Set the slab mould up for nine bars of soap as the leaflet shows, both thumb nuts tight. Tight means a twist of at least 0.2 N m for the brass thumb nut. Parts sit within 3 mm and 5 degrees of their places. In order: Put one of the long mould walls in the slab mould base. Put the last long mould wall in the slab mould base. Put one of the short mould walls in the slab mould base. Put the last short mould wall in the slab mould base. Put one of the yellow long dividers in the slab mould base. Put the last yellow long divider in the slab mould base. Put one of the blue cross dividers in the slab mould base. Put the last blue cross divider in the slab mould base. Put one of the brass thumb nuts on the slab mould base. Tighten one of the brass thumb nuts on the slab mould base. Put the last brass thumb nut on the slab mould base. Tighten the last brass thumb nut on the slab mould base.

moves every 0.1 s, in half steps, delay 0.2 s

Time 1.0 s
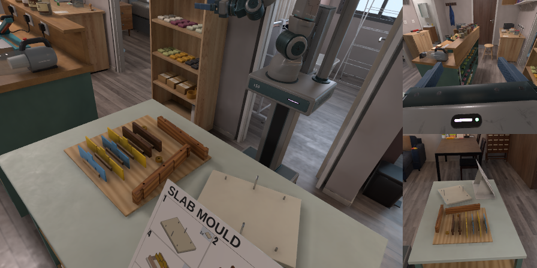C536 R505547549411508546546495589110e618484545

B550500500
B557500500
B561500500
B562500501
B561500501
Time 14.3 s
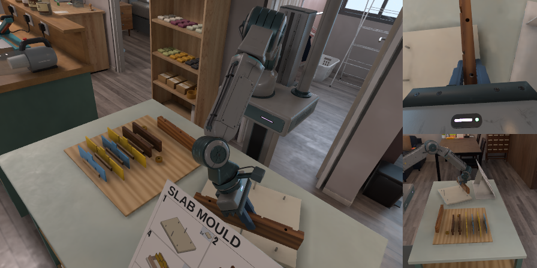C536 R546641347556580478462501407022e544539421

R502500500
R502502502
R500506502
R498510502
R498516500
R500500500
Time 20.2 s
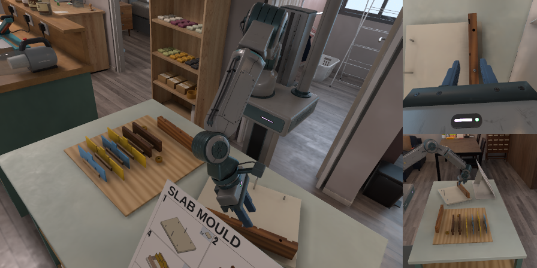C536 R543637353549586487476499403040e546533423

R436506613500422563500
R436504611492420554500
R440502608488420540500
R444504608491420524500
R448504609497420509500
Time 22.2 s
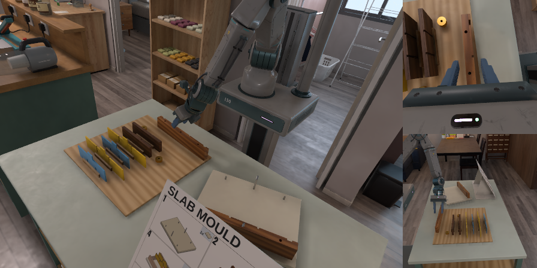C536 R491644459463584540572499570043e548515436

R500498500500500500500
R500500500
R498504500
R498524500
R498546498498498500500
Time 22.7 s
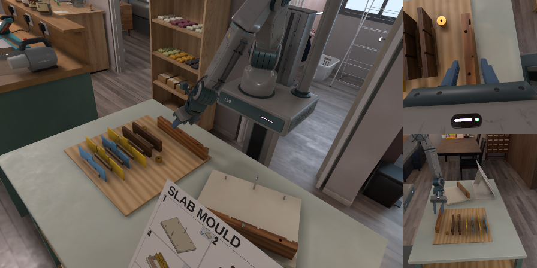C536 R490645460462584540572499570043e548515436

R497554496
R500548498
R500530502
hold
hold
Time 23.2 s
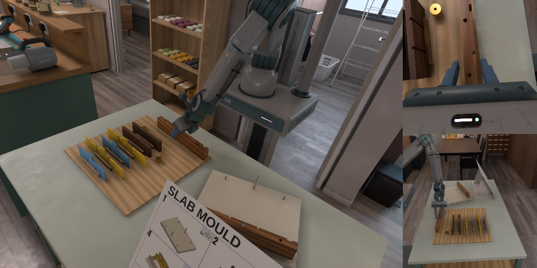C536 R490656459462584539571500570043e548527426

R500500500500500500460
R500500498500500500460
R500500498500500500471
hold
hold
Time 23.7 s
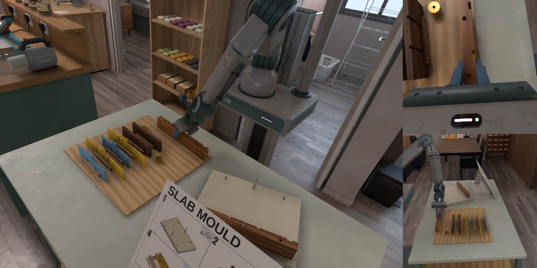C536 R490656459462584539571500570022e548527426

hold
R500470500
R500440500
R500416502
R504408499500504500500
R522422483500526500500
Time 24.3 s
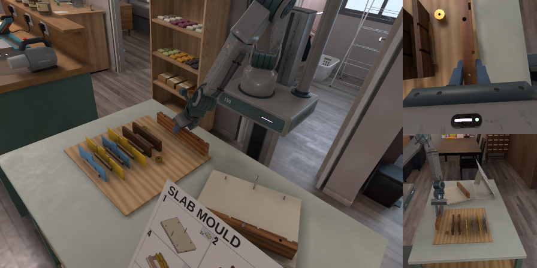C536 R490645459462584539571500570024e549516435

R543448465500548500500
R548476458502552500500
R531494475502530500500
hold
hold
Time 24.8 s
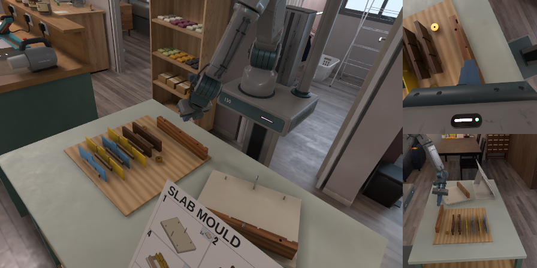C536 R498633452475583549589500546000e549506445

hold
R498500500500498500540
R487500510500484500540
R475502520500468500526
R465508526500460500500
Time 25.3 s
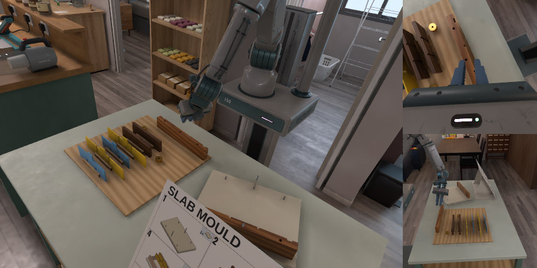C536 R497633453473583548587500550041e549506446

R467516523500462498500
R480530515500476498500
R493542505500490500500
R500546500
R502540498
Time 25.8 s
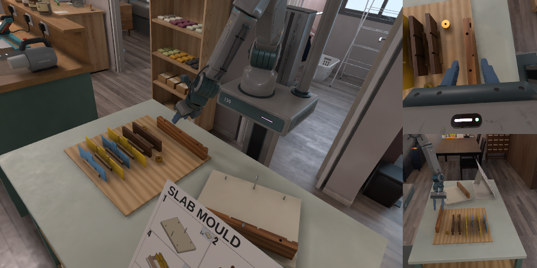C536 R491639458462584539571499570044e549510441

R500522500
hold
R500500502
hold
R498504500
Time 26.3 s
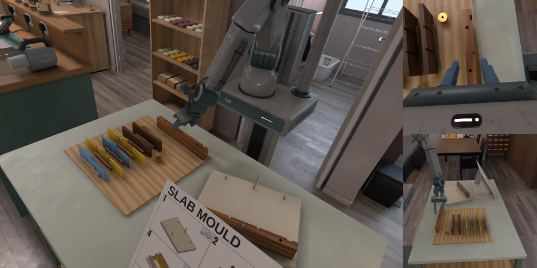C536 R491645458462584539571499570044e548515436

R495524505
R492546511
R493552507
R498546502
R500526500
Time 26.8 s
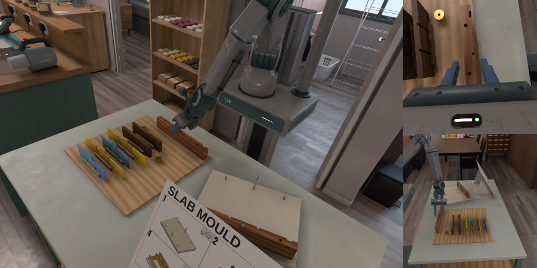C536 R490653459462584539571499570044e547523430

R500508500
hold
R500500502500500500460
R500500500500500500460
R500500500500500500473
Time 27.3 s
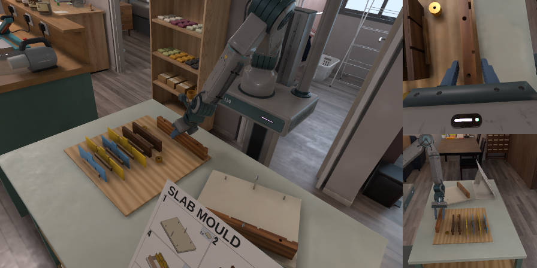C536 R490656459462584539571499570027e547527427

hold
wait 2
R500472500
R500440500
R500416500
R504408497500506500500
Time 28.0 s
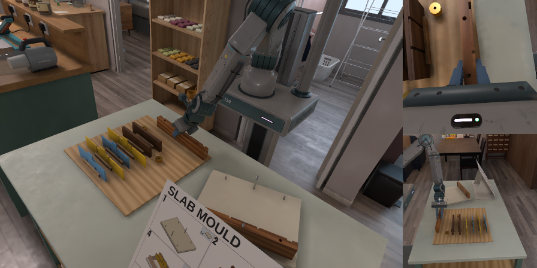C536 R490652459462584539571499570022e547520432

R522422483500526500500
R543446465500548500500
R561472450502562500500
R568492443502568500500
R572500440500570500500
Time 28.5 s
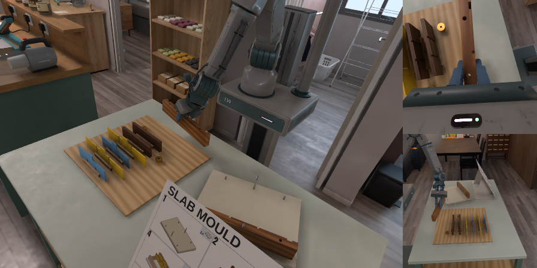C536 R496633454472584547586500551022e548506446

R572502438498572500500
R572502438498572500500
R571502436500572498500e498522476
R569502435500572498500
R569502435500572500500
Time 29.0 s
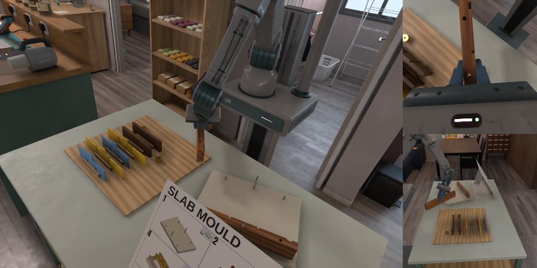C536 R515633438506584555599501488022e547511440

R569500435500572500500
R569500433500572500500
R568502431500574500500
R566502429498574500500
R566500429498572500500
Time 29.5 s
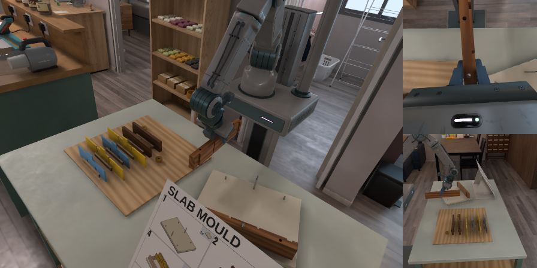C536 R534632421538583540571501429022e547514438

R564500429500572500500
R564502429500572500500
R562502428500572500500
R560500428498572500500e531486505
R556502433500570500500
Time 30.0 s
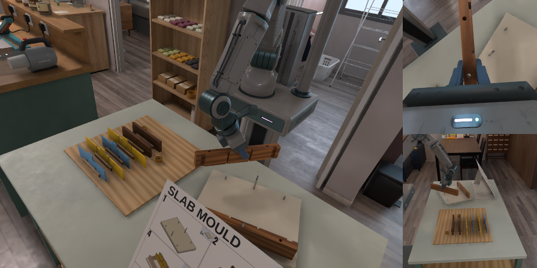C536 R551633402554584507511501401022e551511439

R543512449500556502500
R527520466500538502500
R511516482500520500500
R503508493
hold
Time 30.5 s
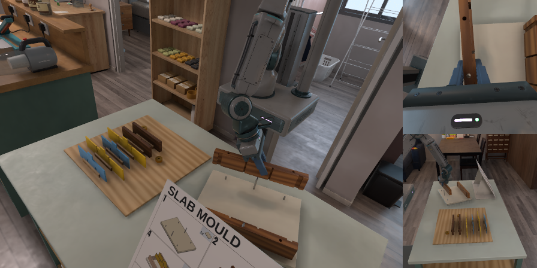C536 R562635388550584481463501407022e556510439

hold
R500500502
R501500506
R502500510
R503502510
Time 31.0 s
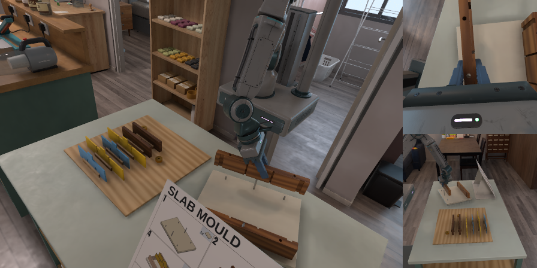C536 R563636388550584480462501407022e556510438

R503502510
R503504508
R501506506
R500510502
R500510500
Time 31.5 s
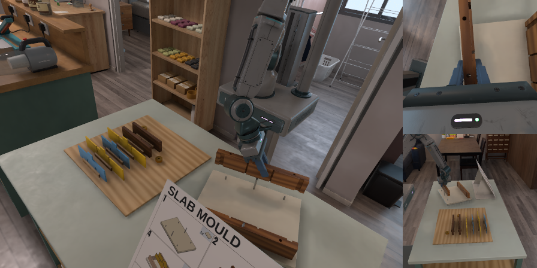C536 R563637390550584480462501407022e555510439

R500510498
R502510500
R502510500
R500510500
R498508500
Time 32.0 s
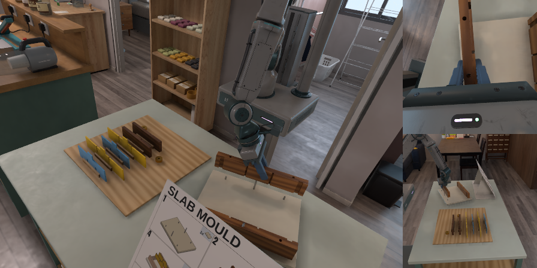C536 R564640390550584480462501407022e554512437

R496504501
R496500503
R499500504
R501502504
R502500502
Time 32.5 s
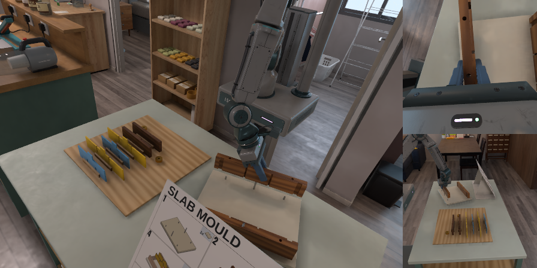C536 R563641390550584480462501407022e554513436

R502500500
R502500498
R498504498
R496508501
R498510502
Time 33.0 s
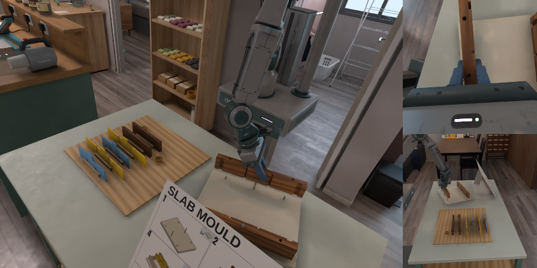C536 R564642390550584480462501407022e554514436

R500510502
R500510502
R500510500
R500510500
R500510500
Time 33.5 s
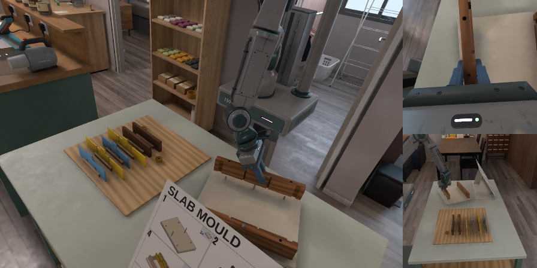C536 R563645390550584480462501407022e552516434

R498510500
R498510500
R500510500
R500510502
R500510502
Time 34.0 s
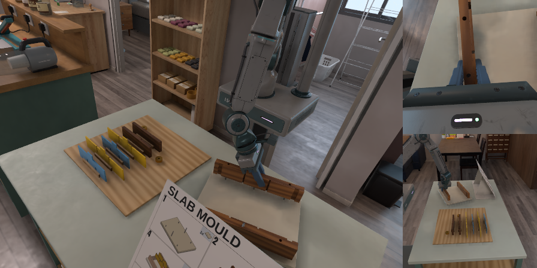C536 R563648390550584480462501407022e551518432

R498510500
R498510500
R500510500
R500510500
R500510502
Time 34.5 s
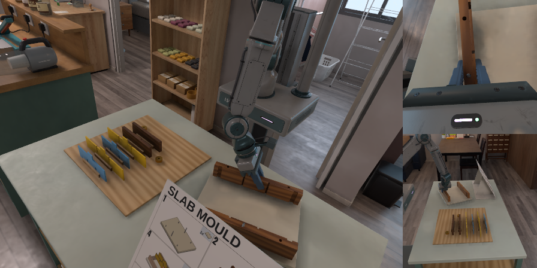C536 R563651390550584480462501407022e550520431

R500508502
R500506502
hold
hold
R500500500500500500500
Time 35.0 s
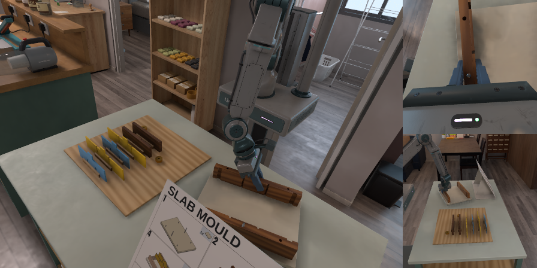C536 R564653390550584480462500407022e549521430

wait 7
R500500500500500500518
R500502500
R500504500
hold
R498498500
R500476500
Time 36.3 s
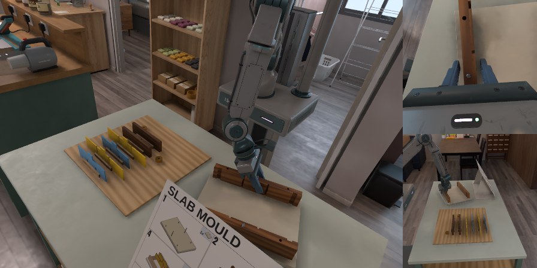C536 R564653390550584480462500407040e549522430

R498448502
R491426505500500502500
R477420512500502502500
R445444527503506504500
R411478542503508506497
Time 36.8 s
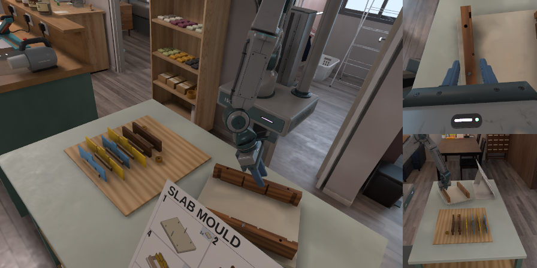C536 R562641391549585480462500408040e553511438

R392498549505510507500
R389504551505510507500
R390504551503510508500e465504511
R391504553503510508500
R391504553505510507500
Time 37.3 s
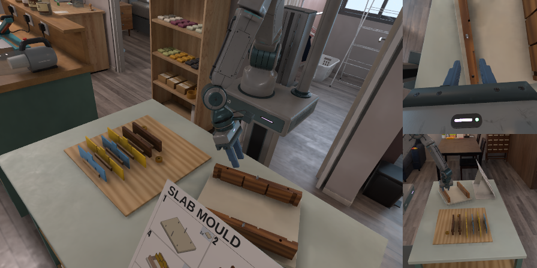C536 R537637402543588478454500411037e544509444

R389504551505510507500
R389504551505510507497
R390504551505510507500
R391504553505512507500
R389504553505512509500
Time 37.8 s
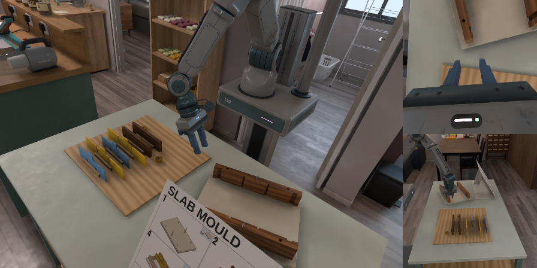C536 R507638417535591478446501416037e533512447

R391504553505510509500e458526502
R390504551505510507500
R390504551505510507500
R389504553505510507500
R392508551505510507500
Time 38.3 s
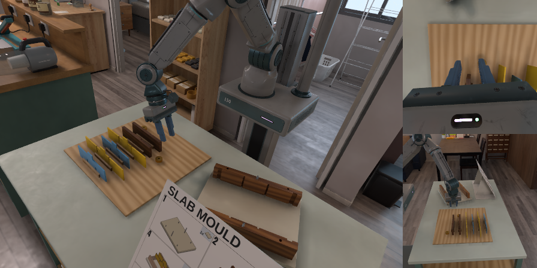C536 R477639431526594480438501422034e520520450

R400512548505510507500
R430526533503508504500
R464540518502504502500
R489532506
hold
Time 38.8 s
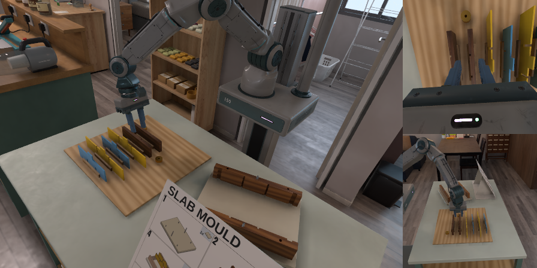C536 R453643442521596481432501427034e507531452

hold
hold
R499526496
R501550494498500502500
R499556496e486534490
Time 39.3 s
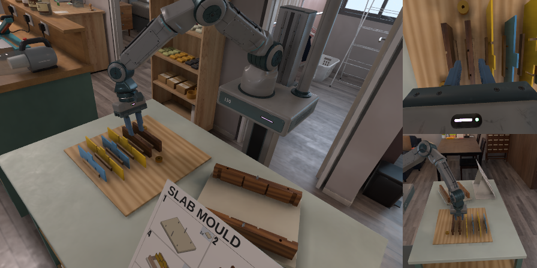C536 R452646442520596482431501427034e506533452

R500544500
R500526500500500500500
hold
hold
R502500500500500500466
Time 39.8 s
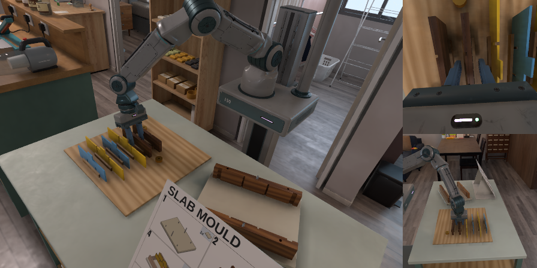C536 R452657442520596481431500427034e503539451

hold
hold
hold
hold
hold
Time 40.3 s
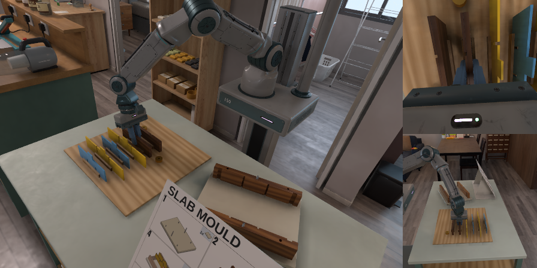C536 R453658442520596481431500427012e503539451

R500470500
R500440498
R500414500
R506408497500502500500
R529422475500514500500
R555446451502528500500
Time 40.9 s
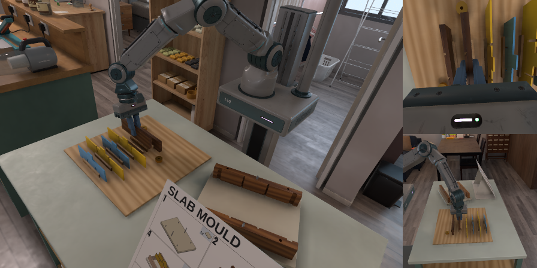C536 R453641441519596481431499428012e509528452

R576472430502538502500e576456466
R585490420502542502500e581464461
R589498420502544500500e582470465
R591500419502546500500
R591498419502546502500
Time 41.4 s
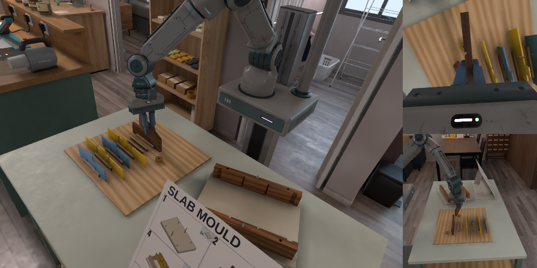C536 R475634421510597477409500459012e529517445

R591498419502544502500
R591498419502544500500
R589498420502546500500
R589498422502546500500
R591498421502546500500e602510468
